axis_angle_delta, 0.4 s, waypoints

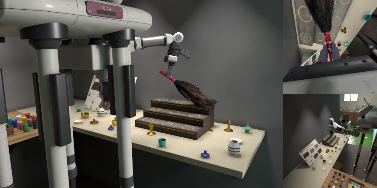R 735 6 314, -10 18 -98, -87 -49 -1, 14. Base. Camera -481 -642 485, 81 56 -20, 57 -82 -2

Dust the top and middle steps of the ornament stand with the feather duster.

position: 0.1 8.4 -0.9; rotation: -0.77 -0.63 0.15 0.1; gripper: 0.0
base: 0.0 0.0 0.0
